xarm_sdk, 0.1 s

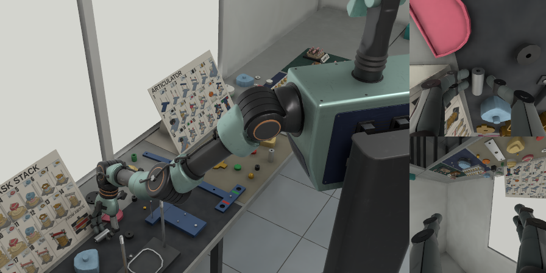R 473 -245 1135, 97 4 -25, -7 99 -12, 126, tips 0 -75 146, 12 74 147, -12 74 147. L 360 640 821, -15 22 -96, -80 -60 -1, 31, tips 0 25 146, 12 -23 146, -12 -24 146. Base. Camera -782 569 2019, 78 -19 -59, -23 -97 0
right.set_servo_cartesian([473.5, -244.7, 1134.6, -153.8, 74.1, -150.6])
right.set_gripper_position(850)
right.move_thumb(0.0, -74.9, 145.6)
right.move_index(11.5, 73.6, 146.7)
right.move_middle(-11.5, 73.6, 146.7)
left.set_servo_cartesian([359.7, 639.6, 821.5, -179.7, 15.4, -53.3])
left.set_gripper_position(210)
left.move_thumb(0.0, 24.5, 145.6)
left.move_index(11.5, -23.5, 145.8)
left.move_middle(-11.5, -24.0, 146.2)
base.move(0.0, 0.0, 0.0)

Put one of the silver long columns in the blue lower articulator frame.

right.set_servo_cartesian([474.1, -244.3, 1134.5, -153.8, 74.1, -150.7])
left.set_servo_cartesian([358.9, 639.2, 819.5, -180.0, 15.5, -53.4])
left.set_gripper_position(152)
left.move_thumb(0.0, 19.6, 145.6)
left.move_index(11.5, -19.9, 146.9)
left.move_middle(-11.5, -20.5, 146.2)
base.move(0.1, 0.0, 0.0)
